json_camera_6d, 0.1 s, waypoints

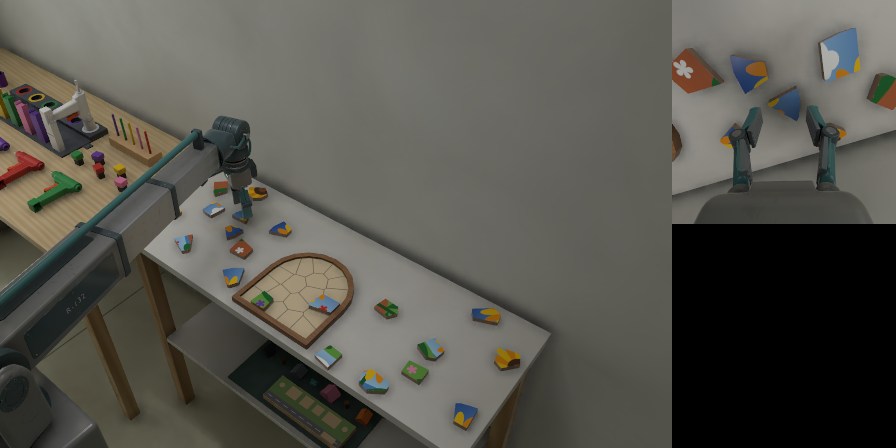R -242 -46 1681, 2 75 66, -45 -58 68, 57. Base. Camera 1116, -2 -75 -66
{"arm": {"position": [-0.242, -0.046, 1.681], "rotation": [-0.893, 0.315, -0.322, -0.450, -0.584, 0.676], "gripper": 0.057}, "base": [0.000, 0.000, 0.000]}

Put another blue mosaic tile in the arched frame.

{"arm": {"position": [-0.242, -0.028, 1.695], "rotation": [-0.893, 0.314, -0.322, -0.449, -0.584, 0.676], "gripper": 0.057}, "base": [0.000, 0.000, 0.000]}
